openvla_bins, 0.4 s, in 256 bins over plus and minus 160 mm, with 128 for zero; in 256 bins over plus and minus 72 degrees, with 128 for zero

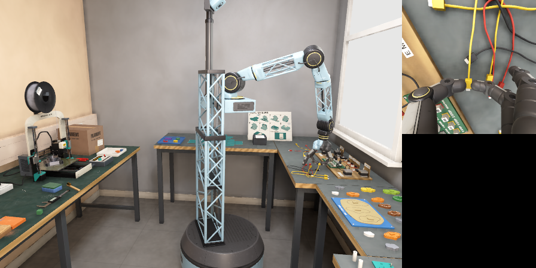R 808 206 1877, -3 97 25, -86 -15 48, 8, tips 0 -18 157, 30 95 176, 0 14 160, -30 95 176. Base. Camera 635, 0 -98 -21

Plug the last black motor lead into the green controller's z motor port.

132 118 108 128 131 131 0 128 128 128 128 128 128 128 128 128 128 128 128 128 128 128
